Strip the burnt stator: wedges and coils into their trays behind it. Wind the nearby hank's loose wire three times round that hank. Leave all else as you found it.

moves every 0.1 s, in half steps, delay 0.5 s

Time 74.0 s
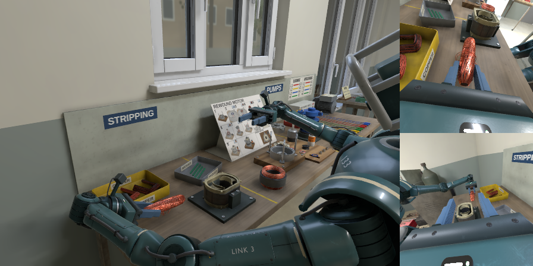C519 R543563476427505432432500573054e649588487 L465619408569544557564500423034e493595341

hold
hold
hold
L494494493
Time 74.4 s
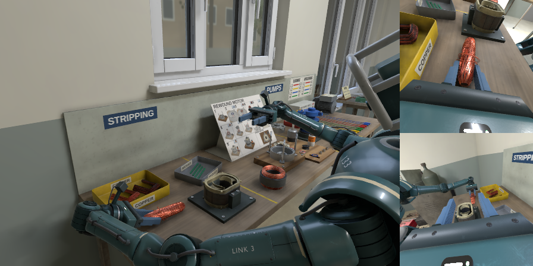C519 R543563476427505432432500573054e649588487 L465624408569545557564500423037e494596342

L489484488
L489460486
L495436487e489478480
L501408487e489474470
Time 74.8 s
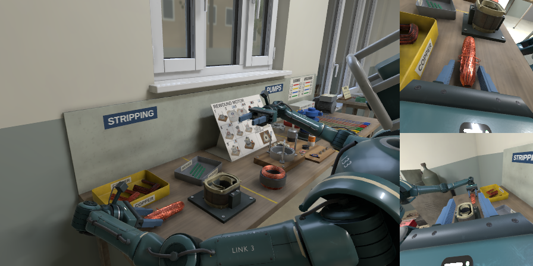C519 R543563476427505432432500573054e649588487 L465624408569545557564500423054e494596342

L507392488e489474472
L510400489e489474478
L508422492e493478487
L505454495
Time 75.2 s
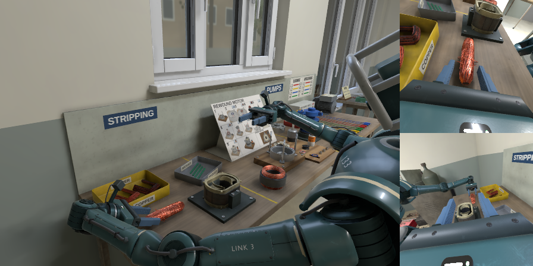C519 R543563476427505432432500573054e649588487 L463620406569545557564500423054e493594342

L501482498
L500496500
hold
hold
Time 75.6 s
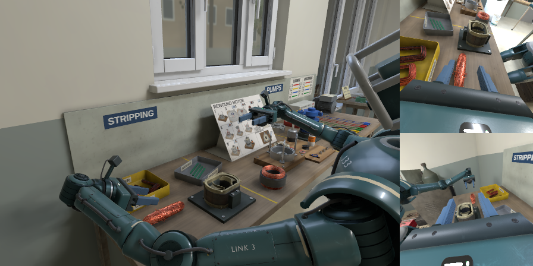C519 R544563476427505432432500573054e649588487 L464600403569546557564500423054e491588336

hold
hold
hold
hold
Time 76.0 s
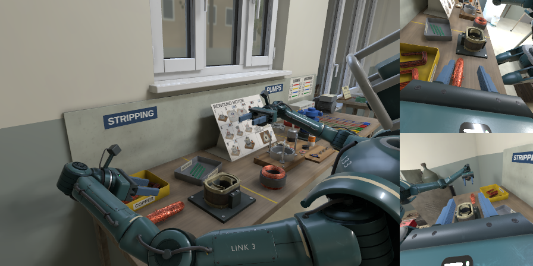C519 R543563476427505432432500573054e649588487 L465594403569546557564500423054e490587335

hold
hold
hold
hold
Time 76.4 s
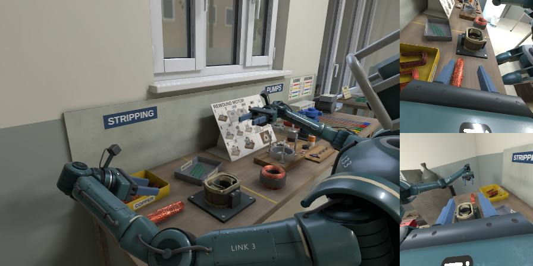C519 R543563476427505432432500573054e649588487 L465594403569545557564500423054e490587336

hold
hold
